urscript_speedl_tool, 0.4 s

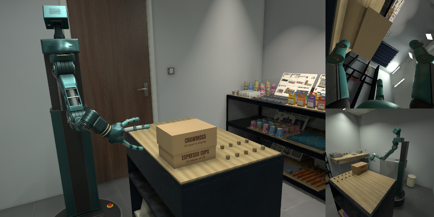R -120 338 1043, 90 12 41, 11 -99 5, 148, tips 0 -85 153, 73 42 153, -73 42 153. Base. Camera 534, -1 22 98, 100 5 0

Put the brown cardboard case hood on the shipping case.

halt
